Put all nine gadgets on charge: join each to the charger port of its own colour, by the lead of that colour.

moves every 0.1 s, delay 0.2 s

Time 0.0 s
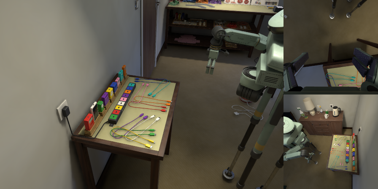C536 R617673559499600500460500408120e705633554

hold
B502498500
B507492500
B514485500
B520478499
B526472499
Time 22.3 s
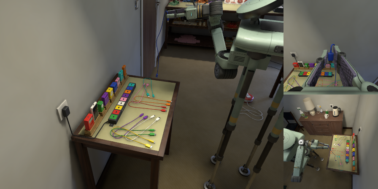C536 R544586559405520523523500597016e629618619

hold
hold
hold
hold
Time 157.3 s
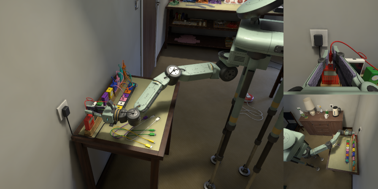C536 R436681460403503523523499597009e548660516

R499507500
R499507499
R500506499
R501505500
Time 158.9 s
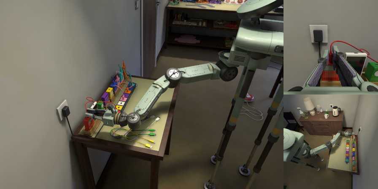C536 R436687460403501523523499597009e548664515

R499509500
R500505500
R500500500
R500496500e500491499
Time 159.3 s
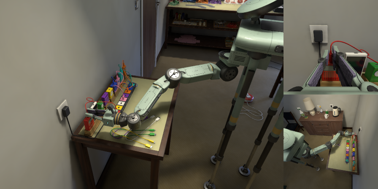C536 R436687460403500523523499597009e548664515

Re500492498
R500496500
hold
hold
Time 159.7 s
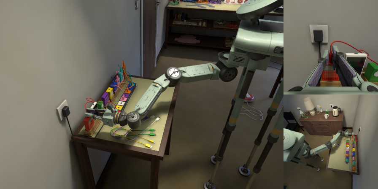C536 R436686459403503523523498597009e548662515

hold
hold
R500502500
R500504500500500500510
R500503500500500500509
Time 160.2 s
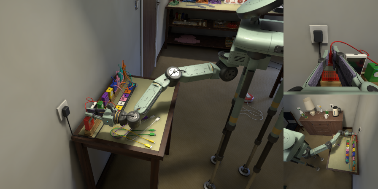C536 R436686460403503523523499597009e548662515

hold
hold
R502501499
R512498497
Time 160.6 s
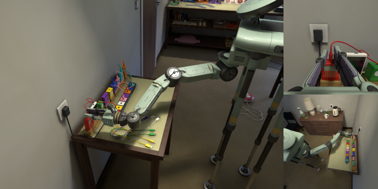C536 R436687460403503523523499597019e548662515

R523493494500501499525
R532487491498501497500
R535485491497501494500
R533484492495502489500
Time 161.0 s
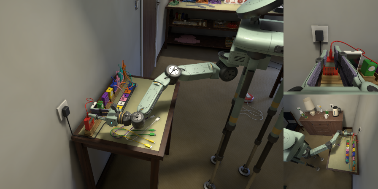C536 R443685458403504524524499597021e548660517

R528485493493503485500
R526487493493504484500
R526489493492504484500
R526494494492504484500e503487499
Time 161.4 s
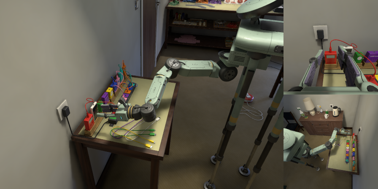C536 R457678455406523525527502596044e547652522

R526498495493504483500
R526502495492503483500
R525506495492503483500
R524510497493503484500
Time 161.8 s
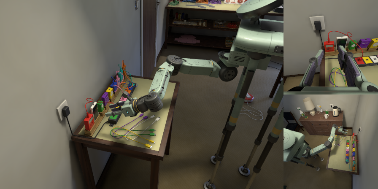C536 R468676452416548526533505594044e549646521

R524512497493503484500
R523512497492504484500
R523511497492504483500
R523512497493503483500
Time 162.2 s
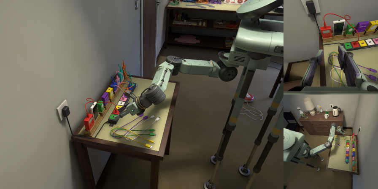C536 R479680451432570523538507592044e548647522

R523512497493503484500
R523512497492504484500e499504503
R524512497492504483500e499506504
R524511497492503483500e498510504
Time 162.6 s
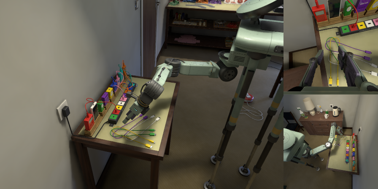C536 R490685450453587517545506589044e548650522

R525513496493503484500e498507503
R526513496493503484500e498504505
R525513496493503484500e499503509
R524516496493503484500e499504510
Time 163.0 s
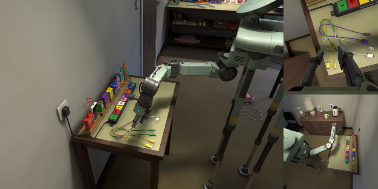C536 R501691449477597509551504586044e547653524

R521518496493503486500e498511509
R517519496495502490500
R512519496497501493500
R508516496
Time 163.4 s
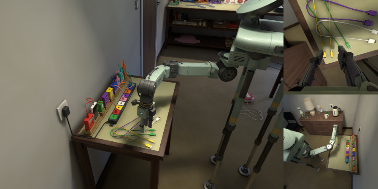C536 R511698447499600499555501583044e546656528

R505512497
R502507499
hold
hold
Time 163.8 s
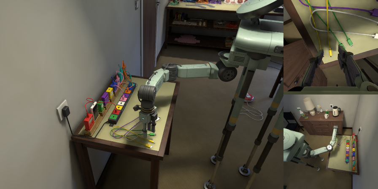C536 R514704446503600498556500583044e545662529

hold
R502509498500497500477
R503519496500493500500
R503523496500493499500
R502521498500496500500
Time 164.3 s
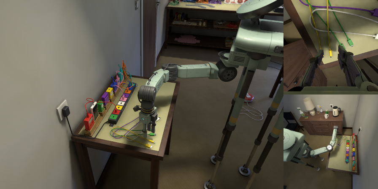C536 R514706446503600498554500584043e545663529

R500515499500498500500e500504501
R500510500
R500505500
hold
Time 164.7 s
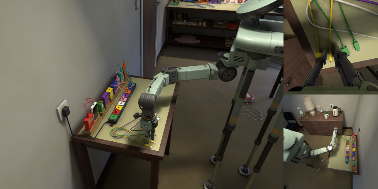C536 R515715444504600498548500588021e545667528

R500502500500500500479
hold
hold
hold
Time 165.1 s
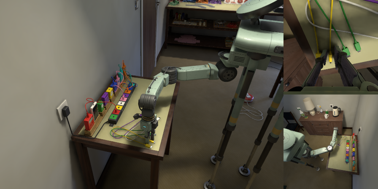C536 R515716444504600499548499588019e545667528

hold
hold
hold
hold
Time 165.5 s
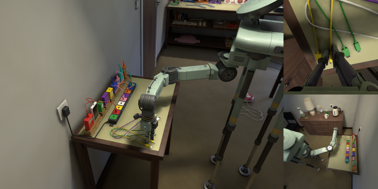C536 R515716444504600499548499588010e545667528

R500488500499500501500
R500474500500499503500
R500462503502497509500
R499458506503496514500
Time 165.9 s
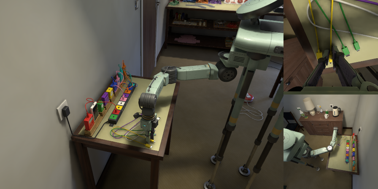C536 R515712444503600498547501588009e545666529

R499458510504496516500e501470510
R499459513504495517500e502468514
R500463515504495517500e504466517
R500465516504495517500e507461520
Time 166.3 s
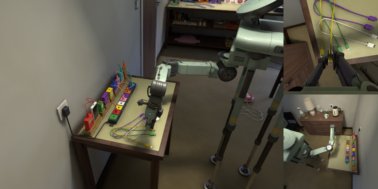C536 R515694448481598502541506591009e545655532

R500466517504495517500e509462520
R500467518504495517500
R500468517504495517500
R500468516504495517500e507483516
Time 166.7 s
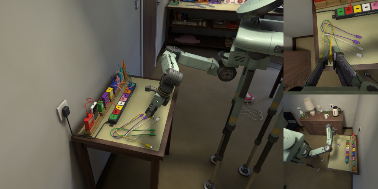C536 R515679455455589504531511594009e548639540

R500467516504495518500e507485516
R500468517504495517500e509483517
R500468516504495517500e511480517
R500467514504495518500e511482516
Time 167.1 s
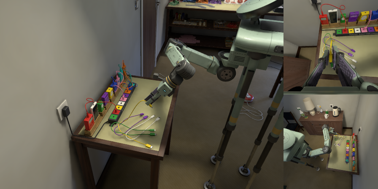C536 R514664462433574504520514597009e551631548

R500466513504496518500e509488515
R499466512504496517500e505496514
R499465511504495517500e503500514
R500464509504495517500e505496514
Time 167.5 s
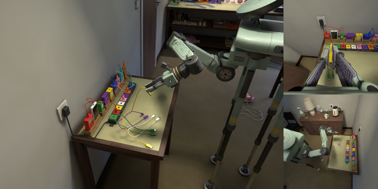C536 R514649469415553501509512599009e555624556

R500462508504495518500e504499513
R500460507504495518500e503501512
R500459505504495518500e501505511
R500456503504495518500e502503510
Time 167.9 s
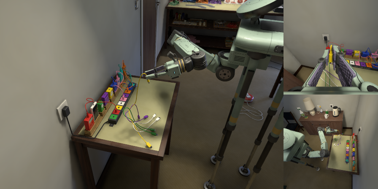C536 R514633473404529496498508600009e557623562

R500453501503496516500e500504507
R500451500502496514500e497507502
R500450500501498509500e497504497
R500450501e501493493
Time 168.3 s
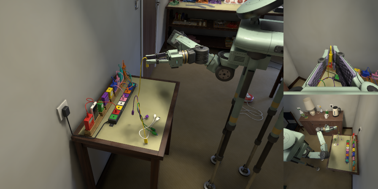C536 R514613474401505490490501600009e557625567

R501456500e502490491
R501463499e497498488
R499473500e497501490
R499482500e500497495
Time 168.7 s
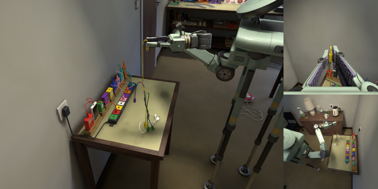C536 R514592474401500489489500599009e557623564

R501490500
R501497500
hold
hold
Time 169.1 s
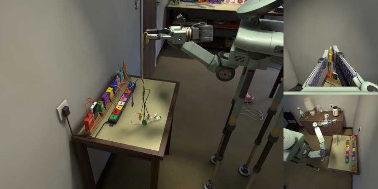C536 R514585474401500489489500599009e557623560

hold
hold
hold
hold
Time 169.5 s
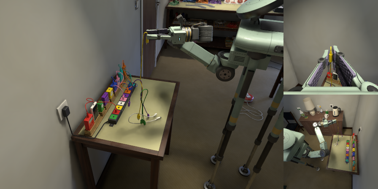C536 R514585474401500489489500599009e557623560

hold
hold
hold
hold
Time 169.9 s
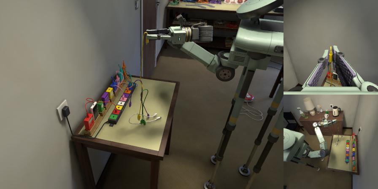C536 R514585474401500489489500599009e557623560

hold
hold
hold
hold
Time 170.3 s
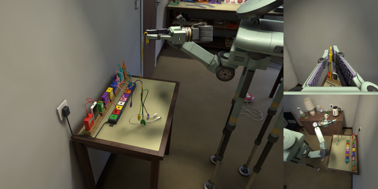C536 R514585474401500489489500599009e557623560

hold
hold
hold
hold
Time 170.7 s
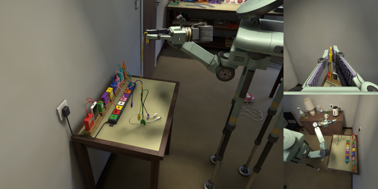C536 R514585474401500489489500599009e557623560

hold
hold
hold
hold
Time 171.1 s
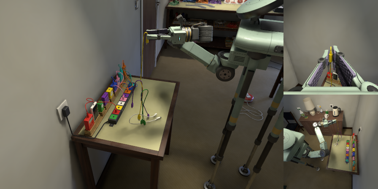C536 R514585474401500489489500599009e557623560

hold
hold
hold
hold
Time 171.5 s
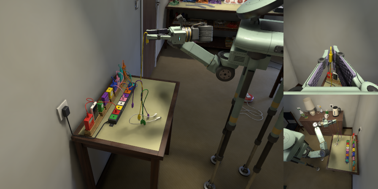C536 R514585474401500489489500599009e557623560

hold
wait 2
R500543500
R499580500
R498560500
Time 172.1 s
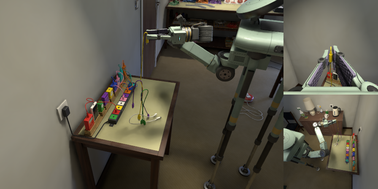C536 R514585474401500489489500599009e557623560

R500509500
R501438500501500499500
R501391500
R503416500
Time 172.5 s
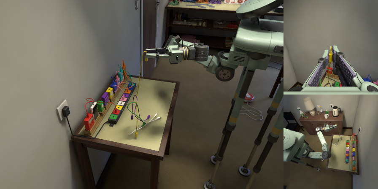C536 R514606474401499489489500599009e554632564

R503471500e503492493
R498515500e487521497
R498535500e484529500
R500526499
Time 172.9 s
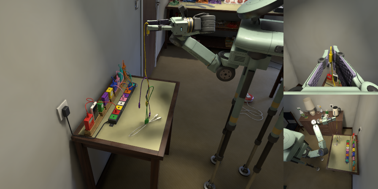C536 R515576474401501489489500599009e559618558

R500509500
hold
hold
hold
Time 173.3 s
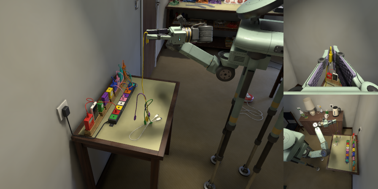C536 R514585474401499489489500599009e555626558

hold
hold
hold
hold
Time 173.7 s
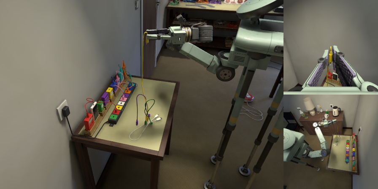C536 R514585474401500489489500599009e555626558

hold
hold
hold
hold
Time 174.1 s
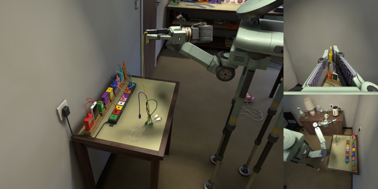C536 R514585474401500489489500599009e555626558

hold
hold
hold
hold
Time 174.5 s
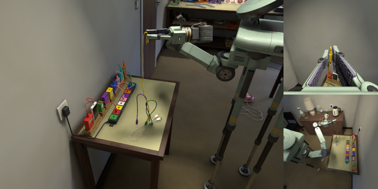C536 R514585474401500489489500599009e555626558

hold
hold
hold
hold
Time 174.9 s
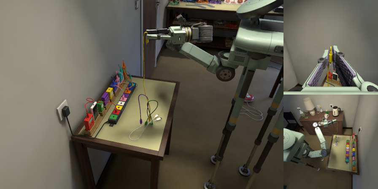C536 R514585474401500489489500599009e555626558

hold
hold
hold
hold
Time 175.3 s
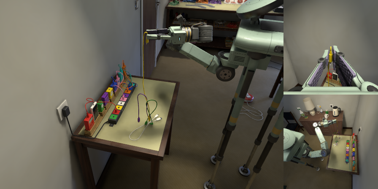C536 R514585474401500489489500599009e555626558

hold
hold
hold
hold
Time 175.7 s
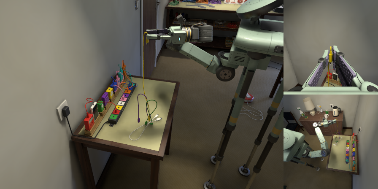C536 R514585474401500489489500599009e555626558

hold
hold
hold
R502493510500500499500
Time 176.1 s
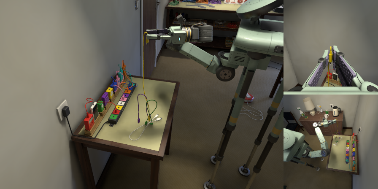C536 R514585474401500489489500599009e555626558

R504487520500500497500
R505486526500500496500
R505489529500500496500
R505493531500500496500
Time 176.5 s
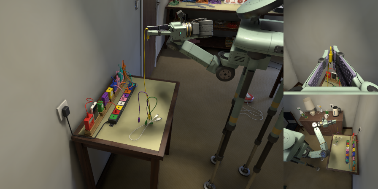C536 R515582480401503489489500599009e556625561

R505497533501500496500
R505500533501500495500
R505501533500501495500
R505502532500501495500
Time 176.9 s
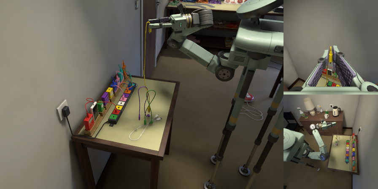C536 R517579494401509488488500599009e558627569

R505503532501500496500e510504523
R505502531501500496500e515500528
R505501527500500496500e518497528
R504501521e516497522
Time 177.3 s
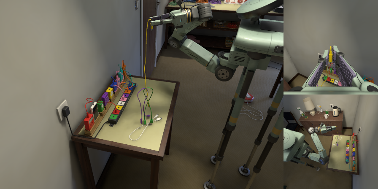C536 R519580508402516489489500599009e560629579

R502501514500500499500e512498515
R501501506
hold
hold
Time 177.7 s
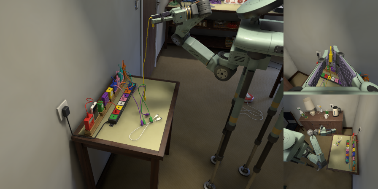C536 R521581516403519489489500599009e567629589

hold
hold
hold
hold
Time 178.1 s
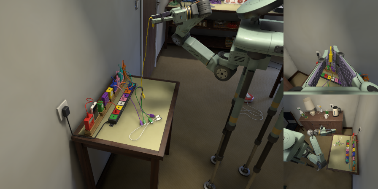C536 R521581516403519489489500599009e567628589

hold
hold
R501499502
R505496509500502501500
